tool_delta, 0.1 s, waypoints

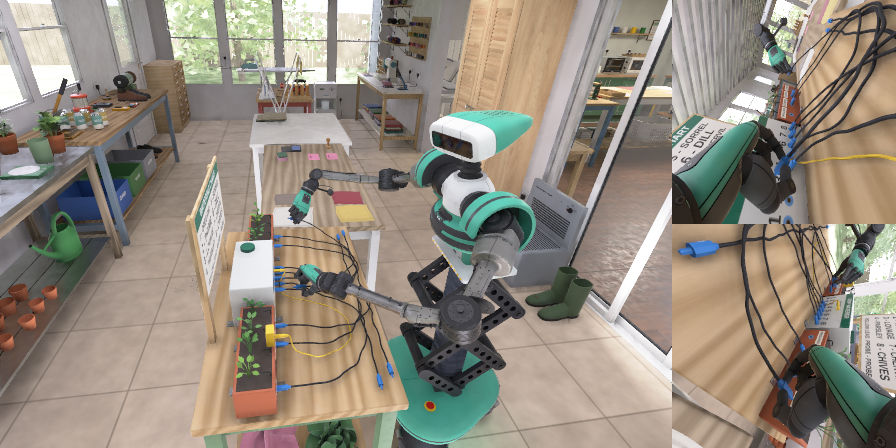R -168 790 1417, -61 79 8, 10 18 -98, 3, tips 18 34 106, 18 58 108, 7 45 63, -10 43 56, -22 42 51. L -98 789 960, -63 76 16, 20 36 -91, 2, tips 18 -34 106, 18 -58 108, 6 -45 63, -10 -43 56, -22 -42 51. Base. Camera 864, 1 49 87, 100 -3 0

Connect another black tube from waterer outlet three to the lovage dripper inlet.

R476503528495498497497t501506497i501493496m500500499r500501499l501499501 L482489531507500502498t501486492i503514491m500500500r500500500l501501501 B500500500
